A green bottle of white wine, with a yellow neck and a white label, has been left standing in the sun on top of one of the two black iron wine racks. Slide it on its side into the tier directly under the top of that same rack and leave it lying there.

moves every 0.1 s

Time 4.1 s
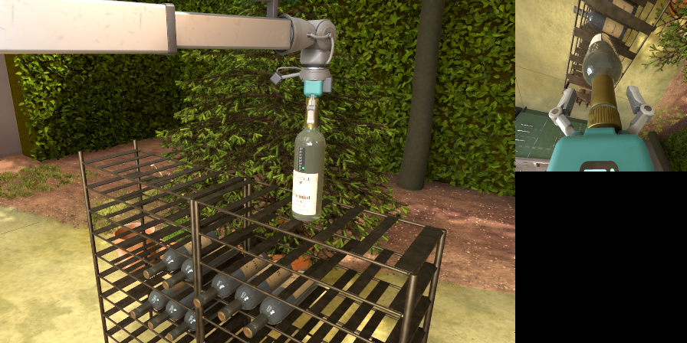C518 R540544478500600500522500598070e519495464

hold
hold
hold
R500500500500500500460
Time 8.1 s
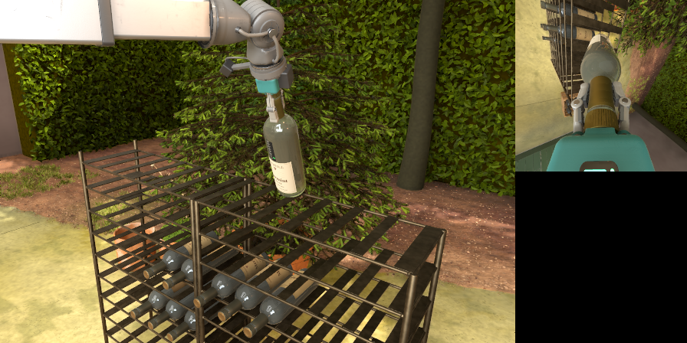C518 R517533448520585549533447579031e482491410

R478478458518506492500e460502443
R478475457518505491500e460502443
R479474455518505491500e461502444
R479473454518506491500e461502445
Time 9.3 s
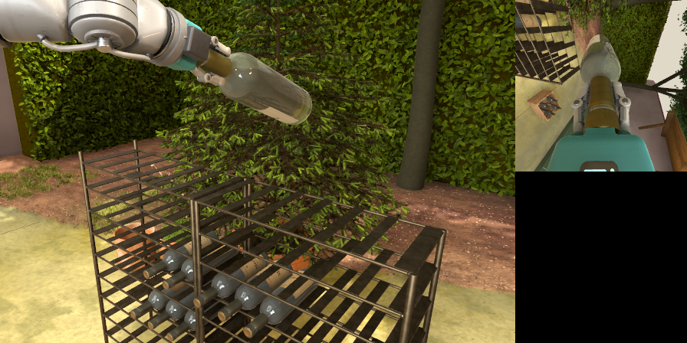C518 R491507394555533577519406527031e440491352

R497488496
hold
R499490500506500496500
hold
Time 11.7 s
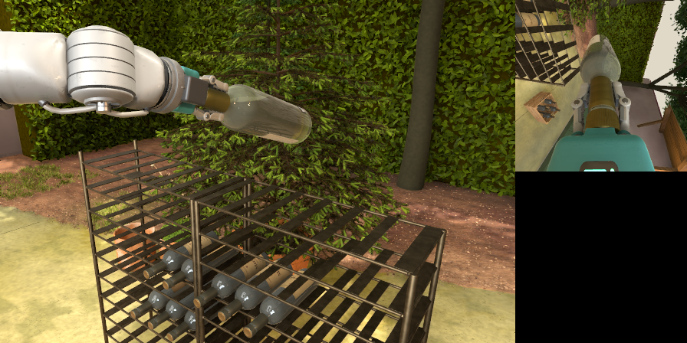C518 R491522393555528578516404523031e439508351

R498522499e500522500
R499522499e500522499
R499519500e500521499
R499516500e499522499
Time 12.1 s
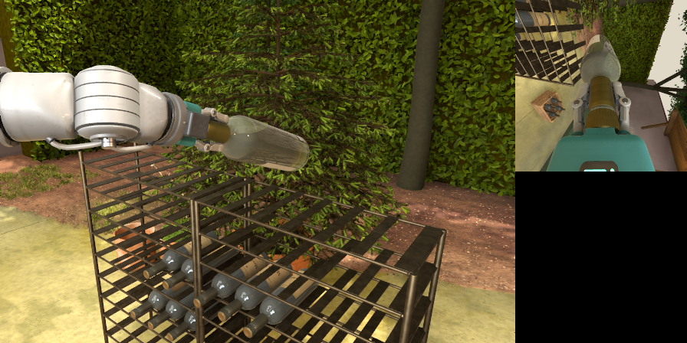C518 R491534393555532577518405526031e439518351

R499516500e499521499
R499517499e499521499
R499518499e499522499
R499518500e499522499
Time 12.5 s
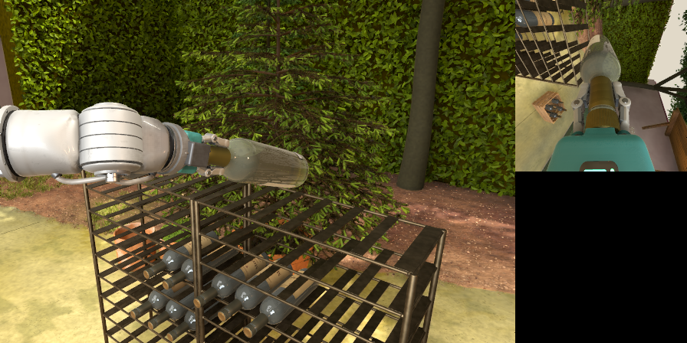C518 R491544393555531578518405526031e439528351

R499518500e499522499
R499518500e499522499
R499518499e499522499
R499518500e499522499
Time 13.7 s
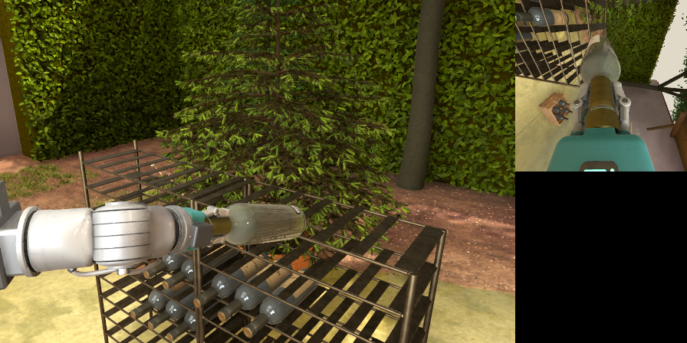C518 R491574393555531578518405526031e439558351

R499518500e499521499
R499518499e499522499
R499517499e499522499
R499517500e499521499
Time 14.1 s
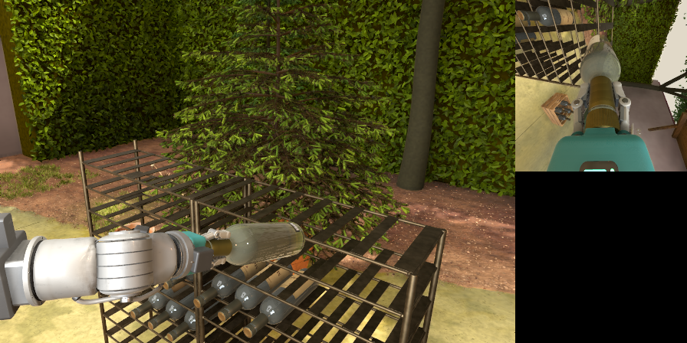C518 R491584393555531578518405526031e439568351

R499517500e499522499
R499518500e499521499
R499518500e499522499
R499516500e499522499
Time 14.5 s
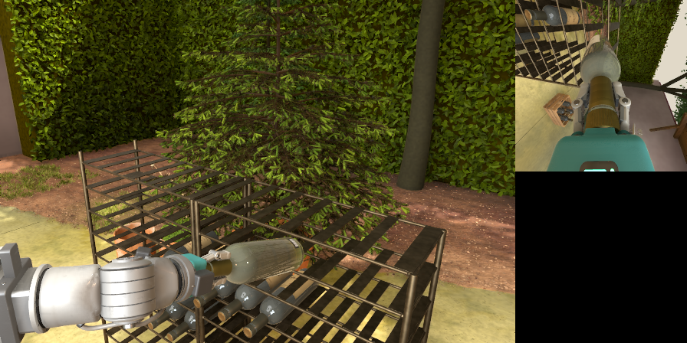C518 R491594393555531577518405526031e439578351

R499513500e498522498
R499510499e498520498
R499506499e499514499
R499501500
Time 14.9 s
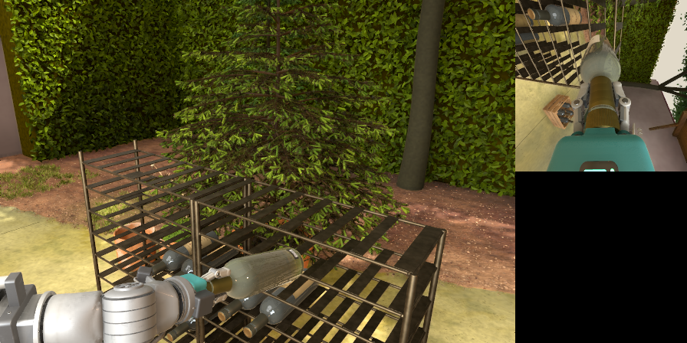C518 R491602393556528578516404523031e439588351

R499496500e500500500
Re500494500
Re500493500
Re500494500
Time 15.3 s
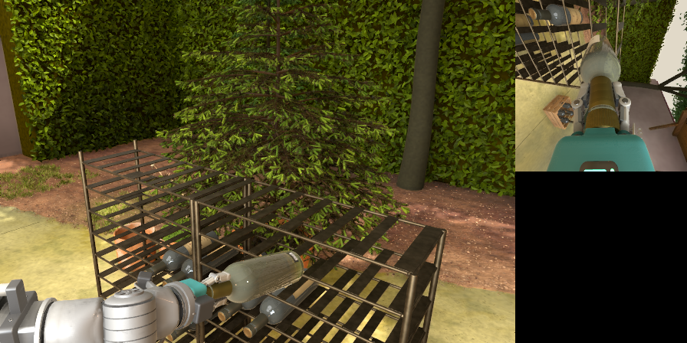C518 R491603393556528578516404523031e439589351

Re500494500
Re500494500
Re500494500
Re500494500
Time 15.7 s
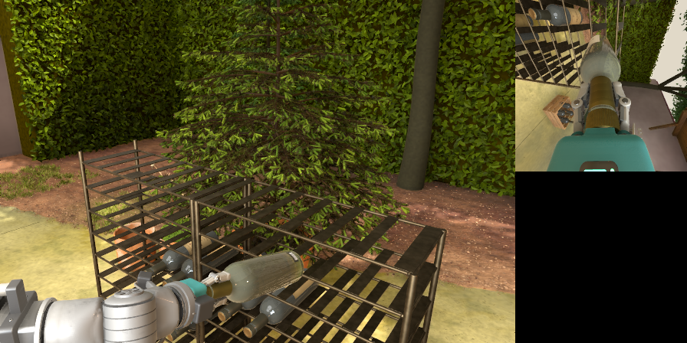C518 R491603393556528578516404523031e439589351

R500490501e501494501
R502490505e503494504
R506490511e507494509
R512490520506500496500e513494517
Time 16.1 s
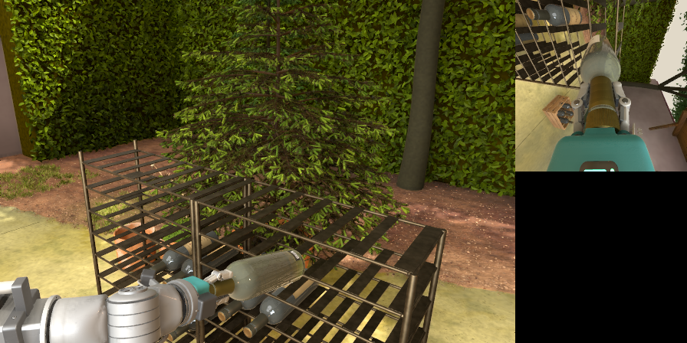C518 R492603395556528578516404523031e440589353

R516490527506501496500e517494524
R518492529505501497500e519494526
R518494529504500498500e520493526
R517496527502500499500e520493525
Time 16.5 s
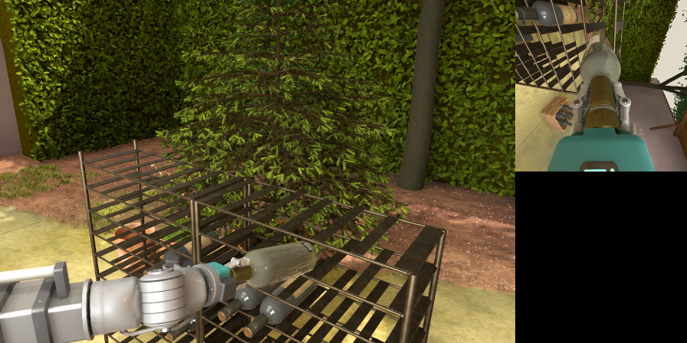C518 R500604406557528577517404523031e448590364

R514496523502500499500e517493522
R509494515e512493515
R505493509504500497500e507494509
Re503493504
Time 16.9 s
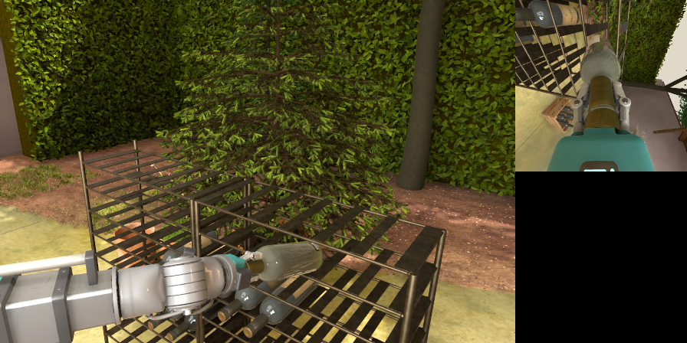C518 R506605415556532576520405526031e454590371

Re501493501
Re500494500
Re500494500
Re500494501
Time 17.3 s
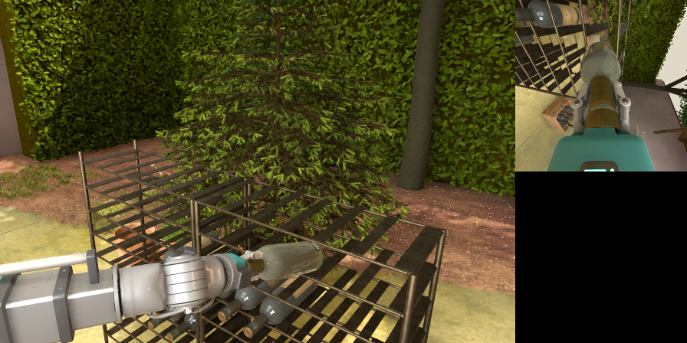C518 R506605415556533576520405526031e454589371

Re500494501
R499492500e500495501
R499497500504500497500e500500501
R499505500e500507501
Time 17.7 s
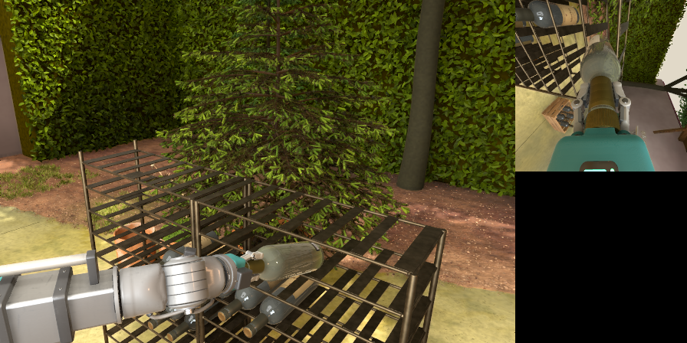C518 R506606415557532576519405526031e454590371

R499513499e500514500
R499516499e501514501
R499513499e501508501
Re502500502
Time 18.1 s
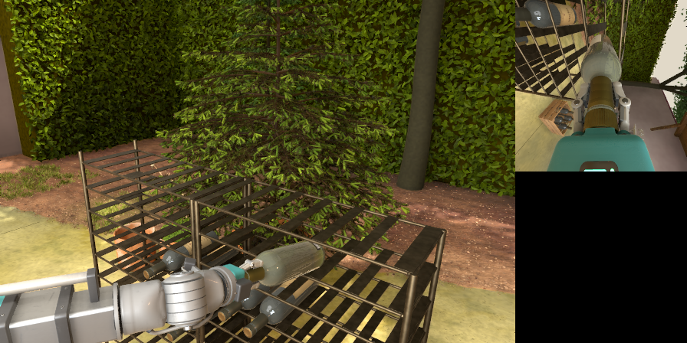C518 R506610416558527577516404521031e454597371

Re502496502
Re503494502
Re503495502
Re502495502
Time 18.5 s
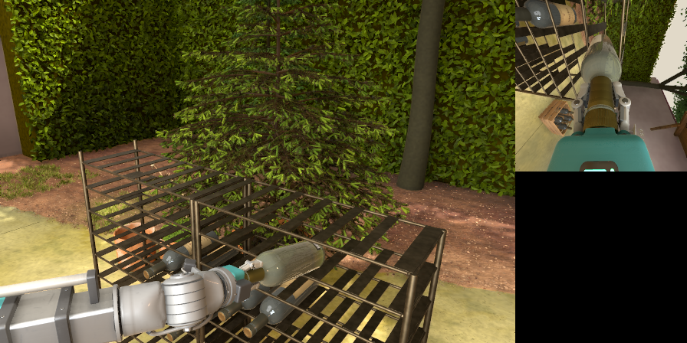C518 R506610415558526577516404521031e454598370

Re502495502
Re502495502
R502495503506500496500
R509488513509501493500e508500510
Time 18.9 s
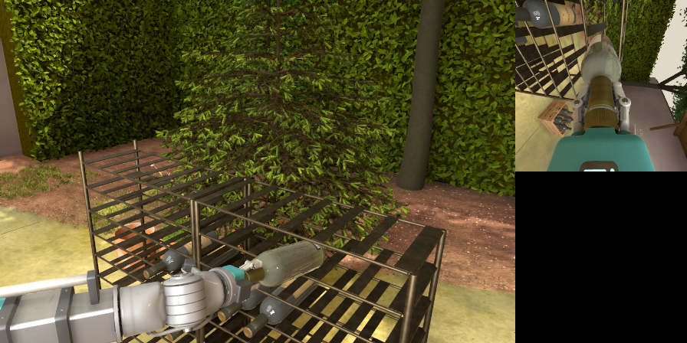C518 R506611416558525578515403520031e454599371

R515482521510501493500e514496518
R517482525505500497500e517492521
R514485521
R507485512
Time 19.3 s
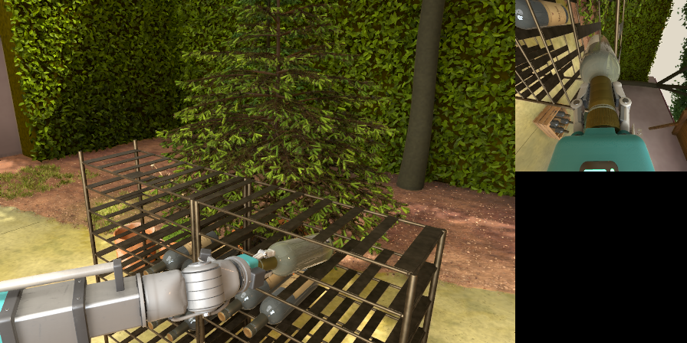C518 R513609426559524577515403519032e461597379

R501488502
hold
R499488500
hold
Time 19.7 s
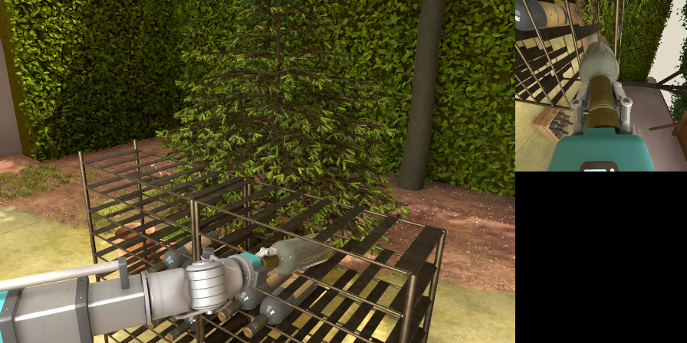C518 R514609426558524578514403519033e461598380

hold
R499499499500500500500
hold
R500495500502500498468
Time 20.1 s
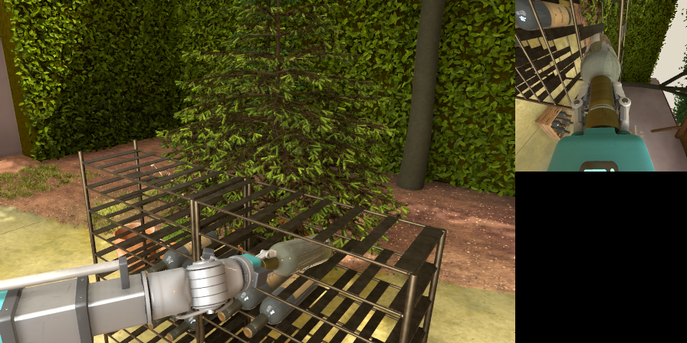C518 R514611426558526577516404521031e462598380

hold
hold
R499496500
R499503500e498509499
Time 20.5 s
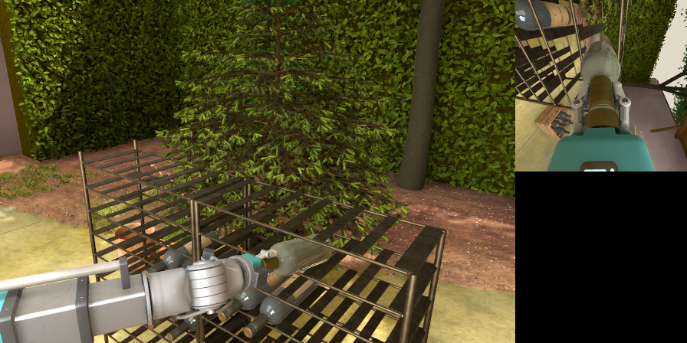C518 R514611426558526577516403521031e462598380

R499511500e499517499
R500517500e499520500
R500517500e500517500
R500512500e500510501
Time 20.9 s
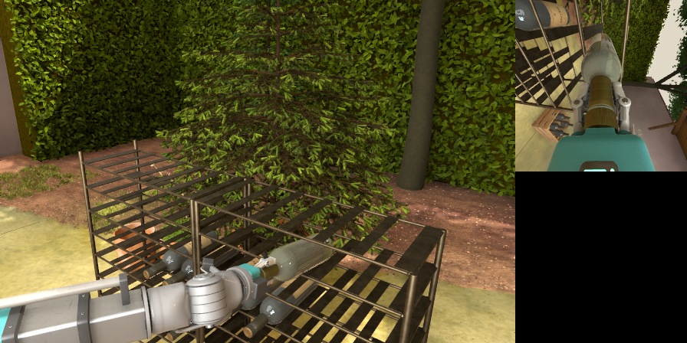C518 R513616426559521578512402517031e461605379

hold
hold
hold
hold
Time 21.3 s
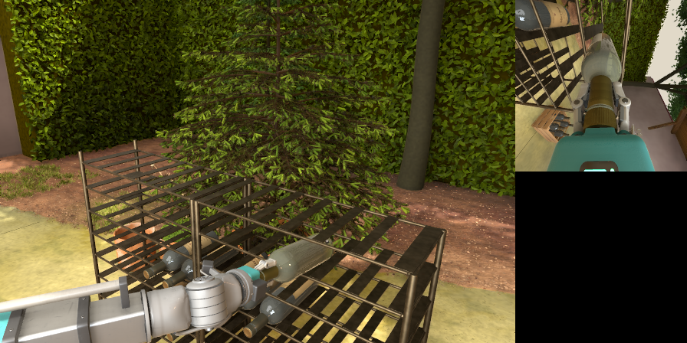C518 R513616426559520578512402516031e461606379

R506499510500500500500
R512494520503500498500
R515493525503500498500
R513493522503500498500
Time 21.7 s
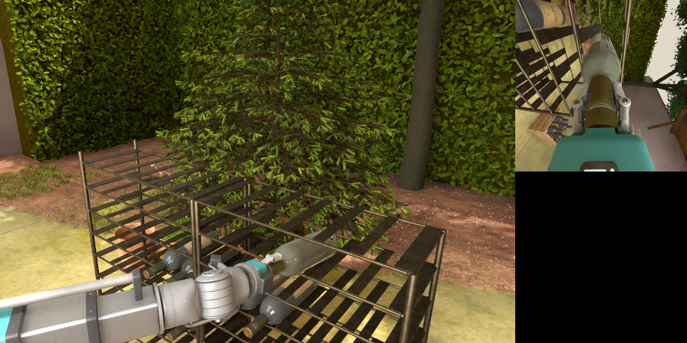C518 R517616431559519578512402515031e465606386

R507494513
R502494504
hold
hold
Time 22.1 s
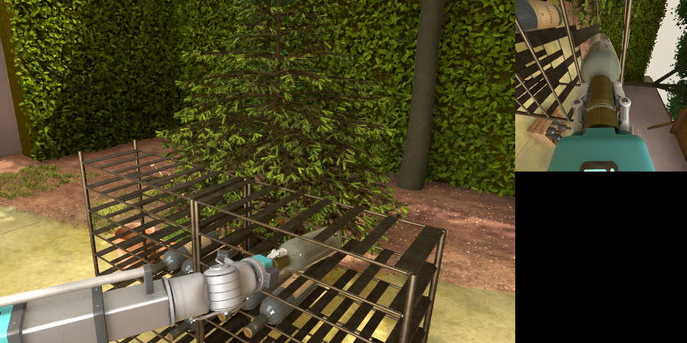C518 R520615436560519578511402515031e468606389

R498497500
R498503500e500509499
R499511500e500516499
R499517500e501520499
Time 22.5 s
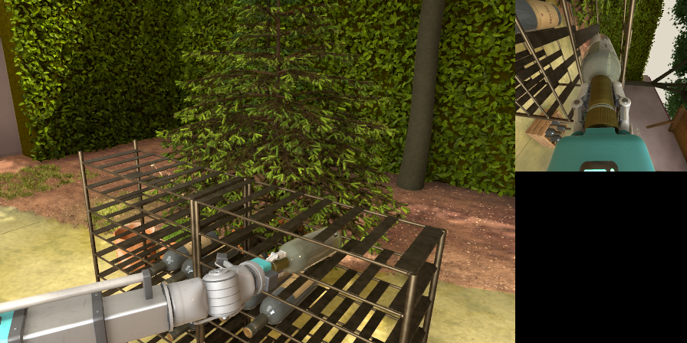C518 R520617436560517578510401513031e467610389

R500518500e501517500
R500513501e502509500
hold
R501508501
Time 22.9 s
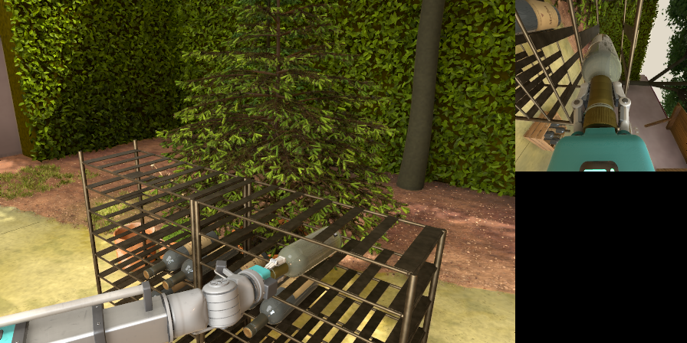C518 R520620436560513579508401510031e467614388

hold
hold
R509501512500500500500
R518494523503501498500
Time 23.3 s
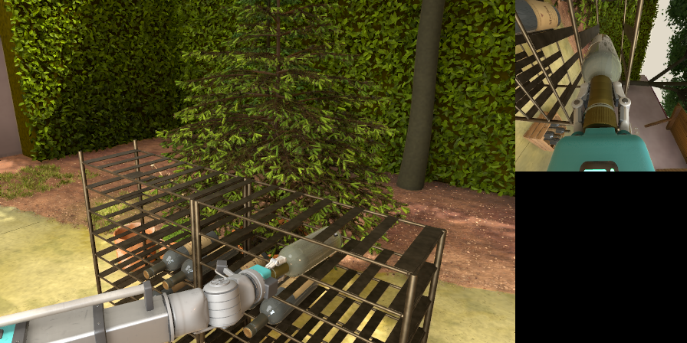C518 R521620438560513579508401510031e468614390

R522493527503501498500
R519493522503501498500
R512493514
hold
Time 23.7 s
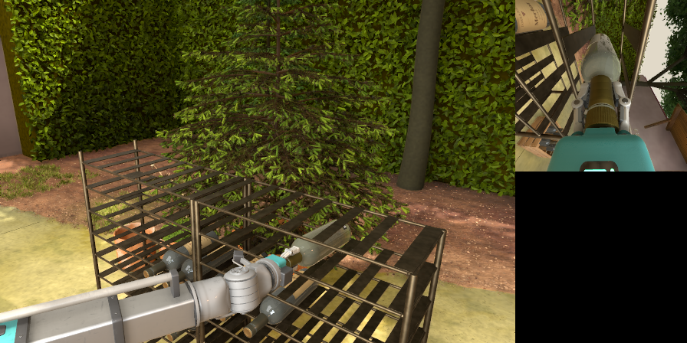C518 R529620448560511579507401509031e476614399

hold
hold
R500495499
R500500499e498505500
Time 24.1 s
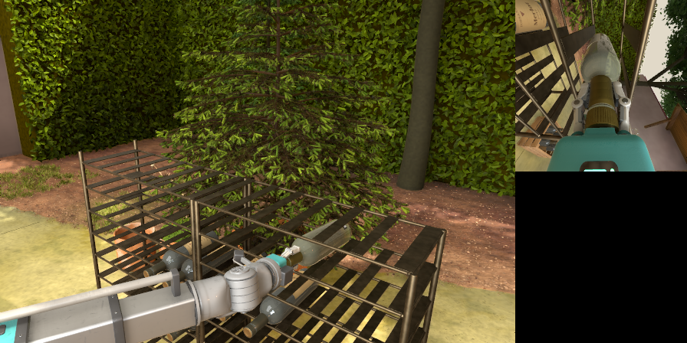C518 R529620448561511579507401509031e476614399

R500508499e498513501
R499516500e498519501
R500520500e498520501
R500518500e499516501
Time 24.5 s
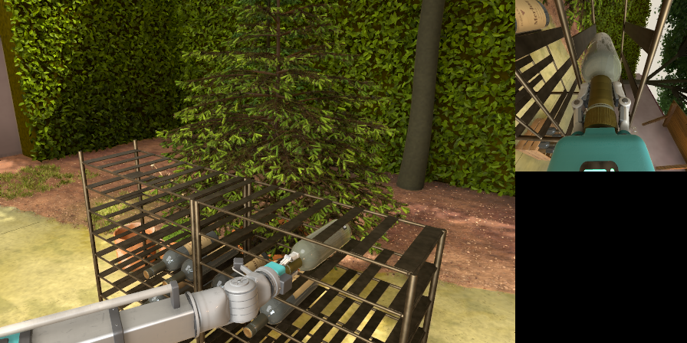C518 R529625447562506579504400504031e476622399

R500513500
hold
hold
hold
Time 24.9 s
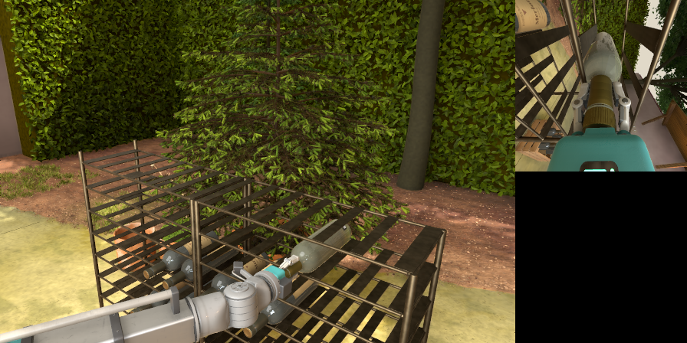C518 R529626447562505579503400504031e476623399

R501506501497500502527
R501505501498500501500
hold
hold
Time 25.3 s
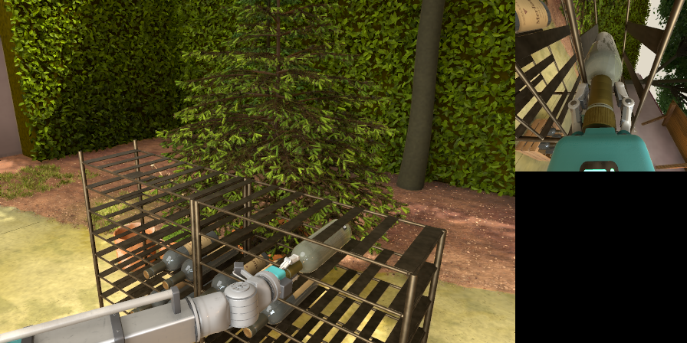C518 R529626447562506579503400505041e476623399

hold
hold
R500501500
hold
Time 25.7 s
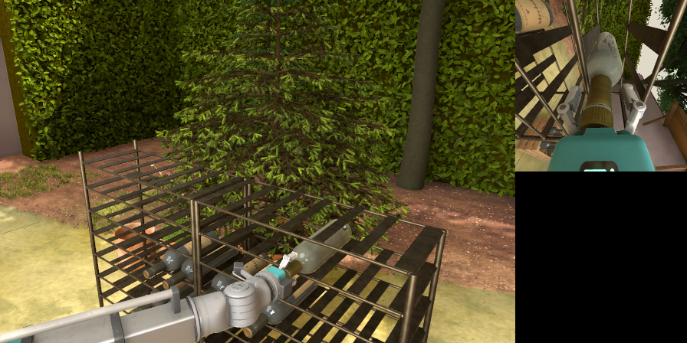C518 R529627447562507578504400505058e476623399

R499501499
R496501495
R491500488
R483500478
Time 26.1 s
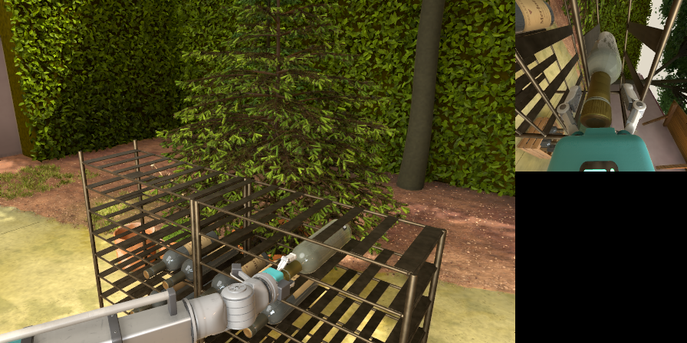C518 R527627445562507578504400505058e474623397

R477501469
R473500464
R474500466
R481500475
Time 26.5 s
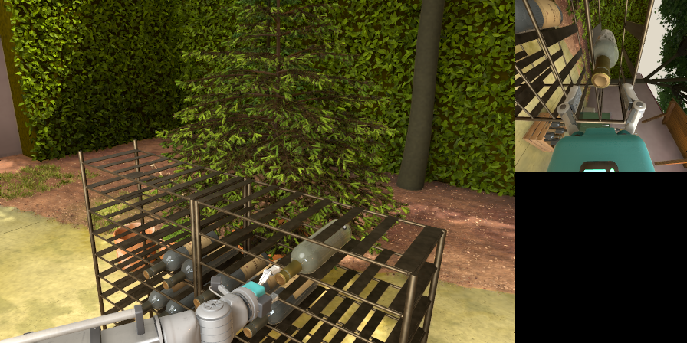C518 R516627431561507579504400505058e462623384

R489501484
hold
R499500499
hold
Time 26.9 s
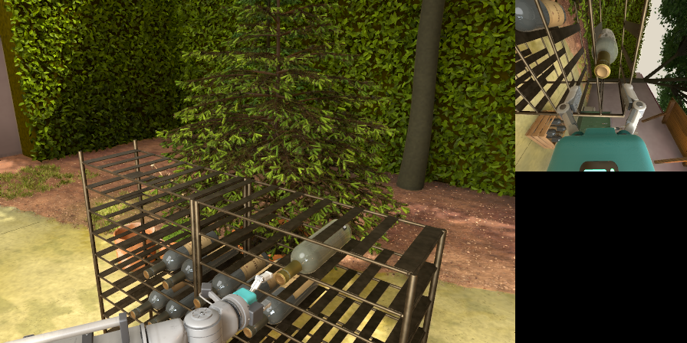C518 R513627427562507579504400506058e459623380

hold
hold
hold
hold
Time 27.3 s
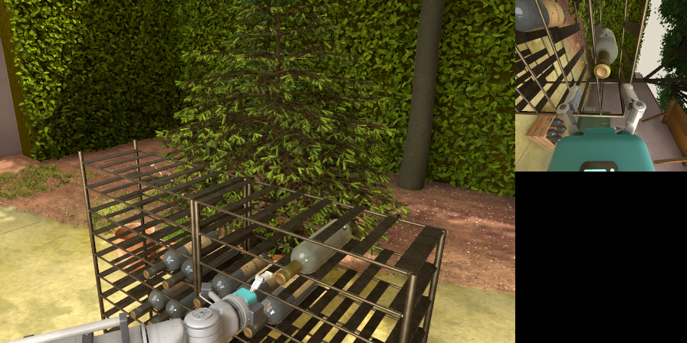C518 R513627427562507579504400506058e459623380

hold
hold
hold
hold
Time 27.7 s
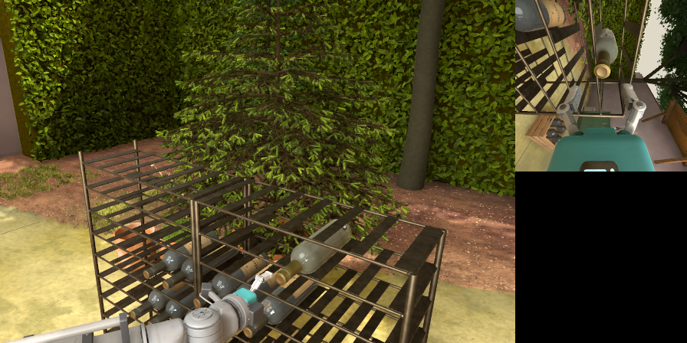C518 R513627427562507579504400506058e459623380

done
